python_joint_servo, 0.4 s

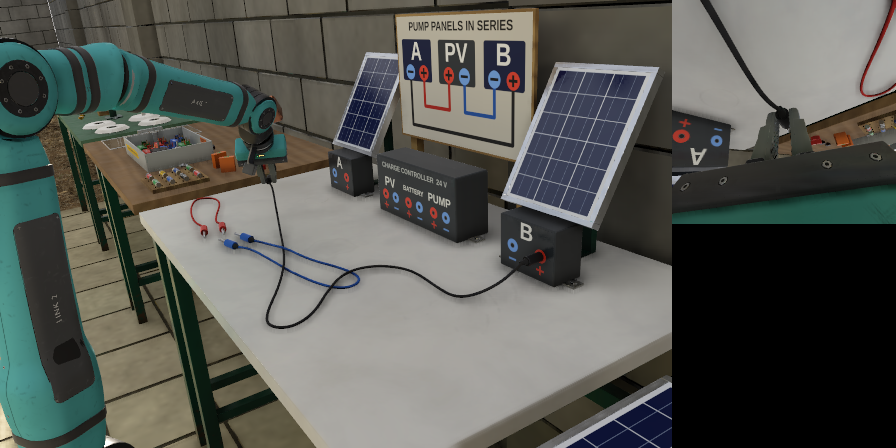R joints -34 -1 109 24 42 -42, 597 435 77, 26 51 -82, -89 46 0, 14. Camera 116 -856 459, 42 84 -35, 87 -48 -10
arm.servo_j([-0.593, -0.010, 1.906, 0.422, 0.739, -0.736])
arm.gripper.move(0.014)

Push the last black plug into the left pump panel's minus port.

arm.servo_j([-0.647, 0.010, 1.885, 0.089, 0.633, -0.151])
arm.gripper.move(0.000)
